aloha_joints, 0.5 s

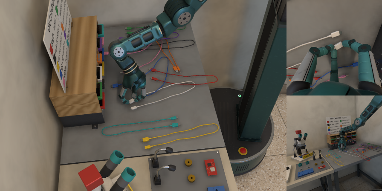R joints -30 40 38 32 -99 50, 459 289 19, 7 5 -100, 93 -38 4, 18, tips 0 -9 152, 29 17 153, -9 5 152. Torso joints 703. Base. Camera 245 1081 1058, 13 -61 -78, -99 -14 -6
[-0.528, 0.703, 0.660, 0.552, -1.730, 0.872, 0.12, 0.000, -0.009, 0.152, 0.029, 0.017, 0.153, -0.009, 0.005, 0.152, 0.703, 0.000, 0.000, 0.000]

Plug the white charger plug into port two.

[-0.529, 0.710, 0.720, 0.559, -1.785, 0.909, 0.03, 0.000, -0.007, 0.152, 0.030, 0.018, 0.153, -0.004, 0.002, 0.150, 0.703, 0.000, 0.000, 0.000]
